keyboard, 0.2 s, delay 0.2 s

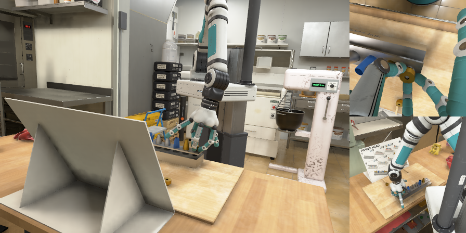R 94 278 868, -22 97 0, 32 7 -94, 22, tips 0 -18 146, 107 -35 134, 11 15 146, -12 16 146, -107 -35 134. Base. Camera 361, 1 19 98, 100 -6 0

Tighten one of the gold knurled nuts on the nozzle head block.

> a1 e9 x16 thumb 0 3 -2 index -4 1 2 middle -3 -2 -3 ring 1 -2 -2 little 4 1 2
